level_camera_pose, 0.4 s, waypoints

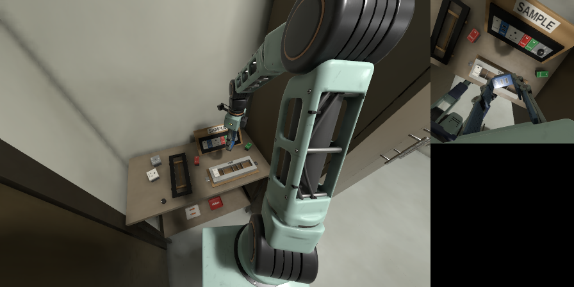R 78 536 483, -4 100 -1, 46 3 89, 49. Base. Camera 725, 0 75 66, 100 0 0
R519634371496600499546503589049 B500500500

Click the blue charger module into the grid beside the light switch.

R511639355494600497490503599039
